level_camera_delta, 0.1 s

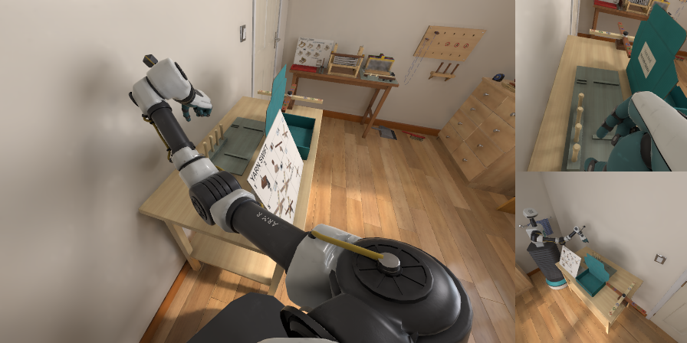R -217 339 619, -32 91 25, 60 0 80, 16, tips 15 25 125, 15 68 125, 6 44 75, -10 40 66, -21 39 60. Base. Head -40 42. Camera 622, 3 70 71, 100 -4 0

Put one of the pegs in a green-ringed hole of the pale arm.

R506556498510500514499t500500499i500500500m500499500r500500500l500500500 B500500500 E500500
